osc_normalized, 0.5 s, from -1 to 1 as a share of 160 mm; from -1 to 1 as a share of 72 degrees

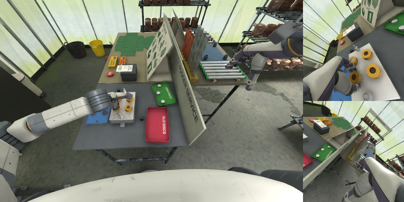R 398 -345 311, 0 0 -100, 100 0 0, 96, tips 15 -12 123, 21 106 124, 4 106 125, -13 107 122, -28 104 102. L 483 151 62, 0 0 -100, -99 -15 0, 37, tips 15 -20 124, 24 -71 125, 6 -73 125, -10 -40 66, -21 -39 59. Base. Head -6 52. Camera 125 -8 557, 61 -6 -79, -10 -99 0

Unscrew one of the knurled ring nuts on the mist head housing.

[0.000, 0.000, 0.000, 0.000, 0.000, 0.000, -1.00, 0.000, 0.000, 0.000, 0.000, 0.000, 0.000, 0.000, 0.000, 0.000, 0.000, 0.000, 0.000, 0.000, 0.000, 0.000, 0.004, 0.004, -0.001, -0.002, -0.001, 0.215, 0.63, 0.010, -0.117, -0.041, -0.002, 0.072, -0.019, -0.003, 0.067, -0.021, 0.000, 0.001, -0.029, 0.004, 0.001, -0.027, 0.000, 0.000, 0.000, 0.000, 0.000]
